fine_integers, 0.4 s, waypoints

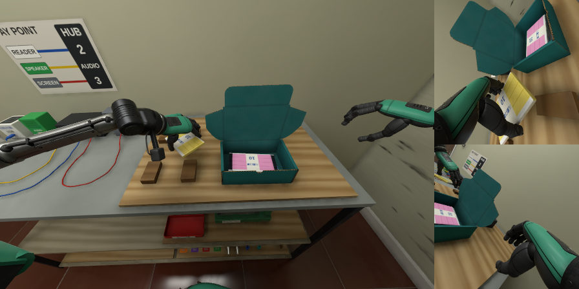R 601 -294 1000, 30 39 -87, 55 67 49, 48, tips 15 15 124, 21 78 126, 4 78 125, -12 79 122, -27 81 109. L 516 238 941, 36 21 -91, -69 71 -12, 88, tips 19 4 124, 20 -105 125, 3 -92 126, -13 -101 121, -28 -94 107. Base. Head 13 32. Camera 157 21 1270, 73 20 -66, 23 -97 -4
60113,-29387,100025,9700,27272,7267,4834,1516,1504,12443,2095,7843,12564,405,7832,12537,-1244,7908,12172,-2746,8104,10905,51634,23792,94150,-10537,24996,692,8756,1933,409,12383,2049,-10450,12460,301,-9244,12565,-1267,-10087,12141,-2778,-9384,10750,0,0,0,2355,5619

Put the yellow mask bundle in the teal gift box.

60153,-29405,99998,9705,27270,7259,4838,1515,1525,12444,2097,7784,12562,402,7799,12536,-1246,7892,12170,-2752,8058,10912,47536,16406,95527,-14607,23930,821,7257,1793,-718,12453,2046,-10250,12583,381,-7993,12459,-1271,-10072,12144,-2735,-9326,10765,-4,2,0,2346,5616
